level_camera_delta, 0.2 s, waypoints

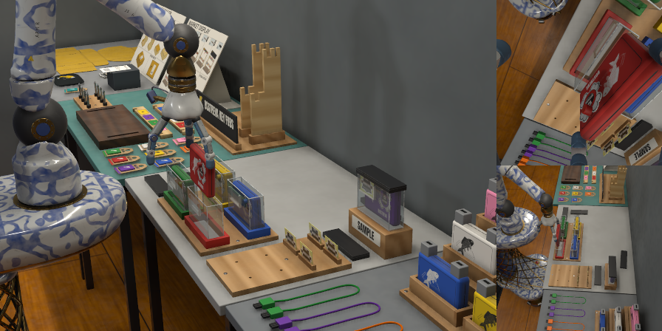R -165 565 1585, -5 100 2, 92 4 39, 134, tips 0 -73 148, 65 37 148, -66 37 147. Base. Camera 780, -1 35 94, 100 4 0

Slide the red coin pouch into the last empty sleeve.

R501509501500500499497t500500500i498499501m502500501 B500500500
